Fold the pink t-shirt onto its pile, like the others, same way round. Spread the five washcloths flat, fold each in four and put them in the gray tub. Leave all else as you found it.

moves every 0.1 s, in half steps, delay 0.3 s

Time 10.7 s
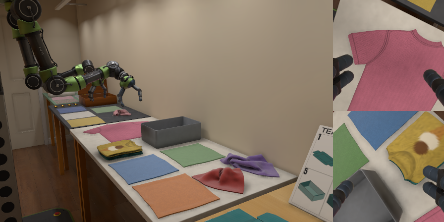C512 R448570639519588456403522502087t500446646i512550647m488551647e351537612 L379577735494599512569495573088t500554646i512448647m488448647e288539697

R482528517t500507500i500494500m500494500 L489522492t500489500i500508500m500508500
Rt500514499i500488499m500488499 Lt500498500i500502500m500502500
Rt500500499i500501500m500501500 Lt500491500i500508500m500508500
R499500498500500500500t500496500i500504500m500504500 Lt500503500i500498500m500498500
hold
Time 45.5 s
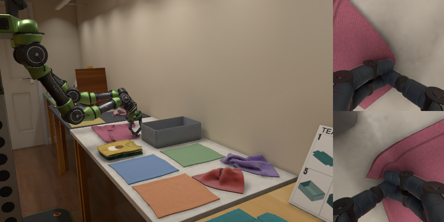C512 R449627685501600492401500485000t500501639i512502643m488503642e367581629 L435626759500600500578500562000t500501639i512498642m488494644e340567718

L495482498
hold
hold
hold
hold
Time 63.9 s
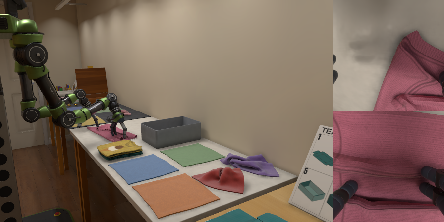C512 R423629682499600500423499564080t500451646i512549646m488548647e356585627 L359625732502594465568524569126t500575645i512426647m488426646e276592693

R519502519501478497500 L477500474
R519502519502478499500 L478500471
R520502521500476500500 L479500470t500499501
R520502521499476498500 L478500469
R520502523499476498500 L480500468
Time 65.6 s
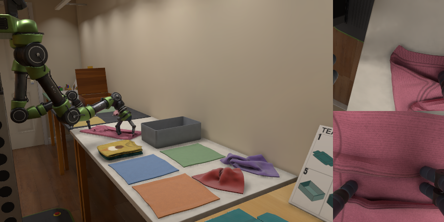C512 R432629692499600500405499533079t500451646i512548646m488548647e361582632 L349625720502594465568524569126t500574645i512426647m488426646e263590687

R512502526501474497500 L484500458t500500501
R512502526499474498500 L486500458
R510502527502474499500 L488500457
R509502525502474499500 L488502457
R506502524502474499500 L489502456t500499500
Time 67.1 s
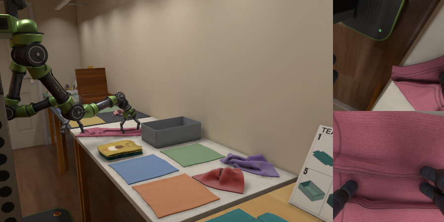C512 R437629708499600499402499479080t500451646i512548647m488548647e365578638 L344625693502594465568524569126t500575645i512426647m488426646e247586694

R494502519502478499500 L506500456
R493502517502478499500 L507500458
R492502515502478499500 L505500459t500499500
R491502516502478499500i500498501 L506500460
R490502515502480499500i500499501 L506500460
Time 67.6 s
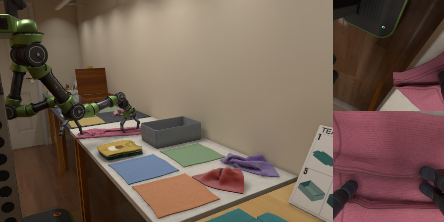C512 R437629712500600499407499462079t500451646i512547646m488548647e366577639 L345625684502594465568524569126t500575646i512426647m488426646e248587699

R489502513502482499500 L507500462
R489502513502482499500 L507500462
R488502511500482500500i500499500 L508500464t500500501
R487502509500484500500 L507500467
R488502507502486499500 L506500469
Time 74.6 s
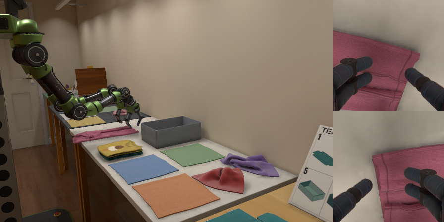C512 R444619708497600506409499458041t500470645i512528646m488528646e370577636 L427618734503600493584501554041t500530645i512471646m488472647e328578707

L503500501
hold
hold
hold
R500508500 L504508498
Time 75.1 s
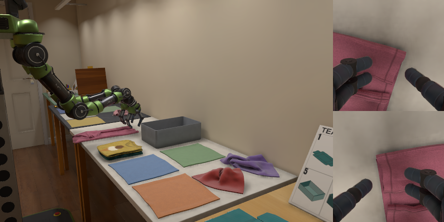C512 R445620709497600506409499458041t500470645i512528646m488528646e370577637 L430620736503600494584501554041t500530645i512471646m488471647e331576708

R500516500 L507516496
R500524500 L511522496
R500526500 L511526496
R500526500 L511526496
R500524500 L510524497
R498520501 L508518498
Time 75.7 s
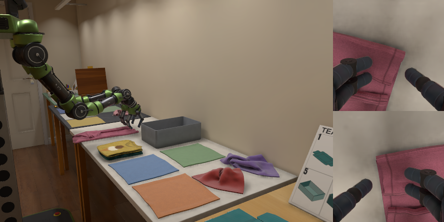C512 R445623709497600506409499458041t500470645i512528646m488528646e370577637 L432623735503600494584501554041t500530645i512471646m488471647e332575708

R498514501 L504514498
R497510499 L499512498
R499508498 L497510499
R499510498 L497510499
R499510498 L497510499
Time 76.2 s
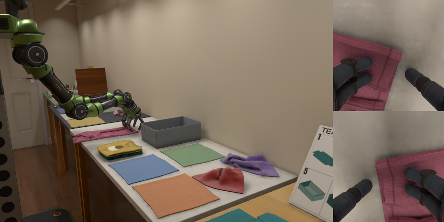C512 R445628709497600506409499458041t500470645i512528646m488528646e370577637 L434628735503600494584501554041t500530645i512471646m488471647e333574708

hold
Ri500501501 Li500499501m500499500
Rm500501500
hold
hold
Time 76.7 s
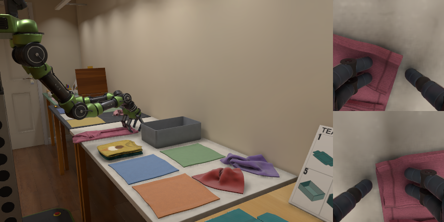C512 R445629709497600506409500458041t500470645i512528646m488528646e371576637 L434629735503600494584501554041t500530645i512472646m488472646e333574709

R496508497t500502500i500499500m500499500 Lt500498500i500500501m500501500
R494508497t500509498i500494499m500493499 L495508498t500491498i500506500m500507499
Rt500501500i500499500m500499500 L494508497t500498500i500500501m500501500
R493506495t500510497i500492499m500492498 L493508495t500489497i500508499m500509498
R494506497t500501501i500499502m500498501 L493508495t500499501i500502501m500502501
R491506496t500503501i500498502m500497501 L493506495t500497501i500503501m500503501
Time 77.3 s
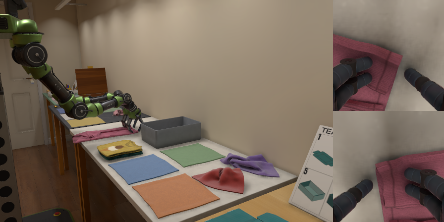C512 R445629709496600506409499458034t500475644i512527645m488526646e370577637 L434629735503600494584501554035t500526645i512473646m488474646e333574708

Ri500498502m500498502 L492506498i500502502m500502501
R491506496t500503501i500497501m500496501 L491506496t500497501m500504501
R491506496i500497501 Li500503501
R491506496t500504500i500497501m500496500 L493508495t500496500i500503501m500504500
R491506496i500497501 L491508496i500503501
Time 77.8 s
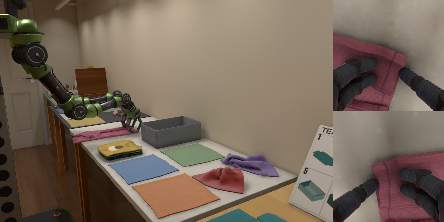C512 R444629709497600506409499458026t500478645i512522646m488521646e369577636 L433629734503600494584501554026t500522645i512478645m488479646e332575708

Rt500508497i500496499m500494498 L491508496t500496500i500503501m500504500
R491506496t500520491i500487495m500485494 L491508496i500503501
Rt500529484i500479491m500477490 Lt500496500i500503501m500504500
R494504497t500525485i500480491m500479490 L492508498
R494502497t500520489i500483493m500482492 L491508496t500495499i500502501m500504500
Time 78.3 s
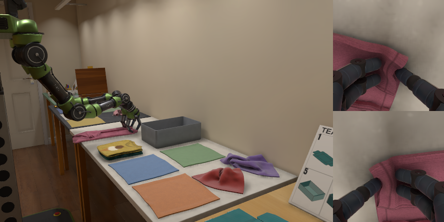C512 R443629708497600506409499458013t500485644i512515645m488515645e368578635 L431629733503600494584501554016t500517646i512484645m488485646e331576708

R493502495 L491508496i500502501
L491506496i500502502
R494502497t500520488i500484493m500481491 Lt500496499i500499501
Lt500485493i500508497m500510496
Ri500483492 Lt500475487i500515493m500518492
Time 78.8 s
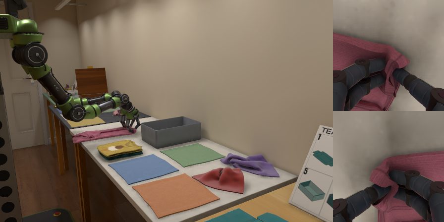C512 R441629708497600506409500458000t500495640i512508643m488508644e367579634 L431629733504600494584500554007t500513646i512489645m488489646e330577707

Rt500521488 Lt500473484i500518491m500520490
Lt500473483i500520491m500521489
Lt500474483i500520490m500521489
Rm500481490
Ri500483492m500480490 Li500520490
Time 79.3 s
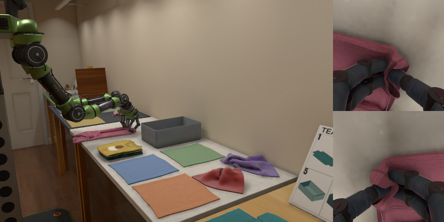C512 R441629707497600506409500458000t500495640i512508643m488508644e367579634 L430629732504600494584500554000t500507643i512491644m488493645e329577707

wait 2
R496496497t500521487 L496500500
R496490497 L495492498
R496484497 L495486498
R496480497 L495482498
R496478497 L495478498
R496478497 L495478498
R497478499 L496478497
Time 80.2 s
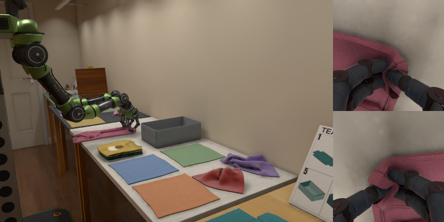C512 R441628707497600506409499458000t500495641i512508644m488508644e367580634 L430628732503600494584501554000t500505642i512491644m488494645e329578707

R496478500 L496478497
R494474497501500497500 L494474497502500499500
R490468494503500496500 L491468496503500496500
R487466493503500494500 L487466493503500494500
R487464493503500494500 L487464493503500494500
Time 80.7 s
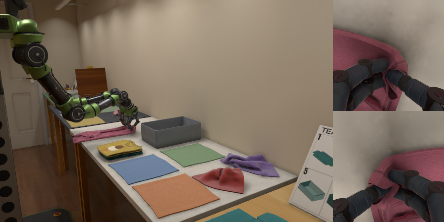C512 R440623707497600506409500458000t500495641i512508643m488508644e366580634 L429623732503600494584501554000t500505642i512492644m488494645e328578707

R486466492503500494500 L487466493503500494500
R487466493503500494500 L487466493503500494500
R484464491503500494500 L484464491505500493500
R478460489505500493500 L480460488505500493500
R474460487504500491500 L474460487504500491500
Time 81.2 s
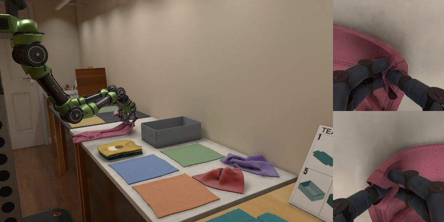C512 R438616706501600508409505458000t500495641i512508643m488508644e364582632 L427616731508600496584496554000t500505642i512492644m488494645e325580705

R474458487504500491500 L474458485504500491500
R474458485504500491500 L472458486504500491500
R474458485505502493500 L474458487505500493500
R471462484505500493500 L471462484505500493500
R467466481504500491500 L467466481505500493500
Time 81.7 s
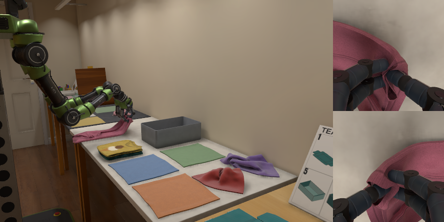C512 R434608704507599512410512458000t500495641i512508643m488508644e359584629 L423608729514599499583488554000t500505642i512492644m488494645e319583703

R463466479504500491500 L463466479504500491500
R461466478504500491500 L462468480504500491500
R462466480505500493500 L462466480505500493500
R464470481503500494500 L464470481505500493500
R474480487 L474478485
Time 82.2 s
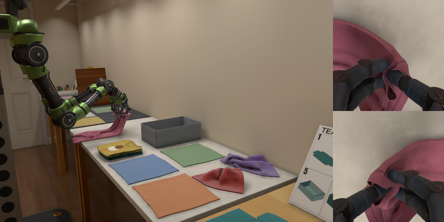C512 R428600700514598515411519459000t500495641i512507643m488508644e354587624 L417600725520598503582481553000t500505642i512492644m488494645e313586701

R486490492501500497500
hold
hold
hold
hold
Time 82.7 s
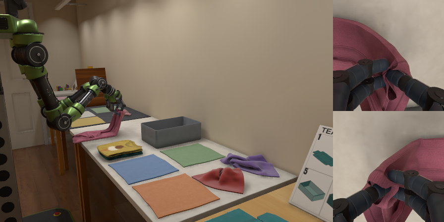C512 R422595697518597517412523459000t500495641i512507643m488508644e351588621 L411595722524597506582476553000t500505642i512492644m488494645e308588699

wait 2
B498500500
B490500500
B476501500
B461502501
B450502501
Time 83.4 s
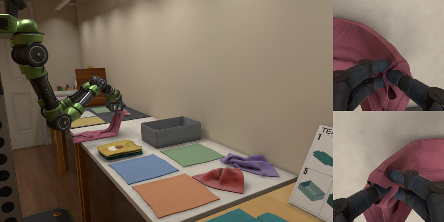C512 R422596697518597517412523459000t500495641i512507643m488508644e349588620 L411596722524597505582477553000t500505642i512492644m488494645e307588699

B444502501
B442502501
B444502501
R506502503 B451501501
L504502503 B463501500
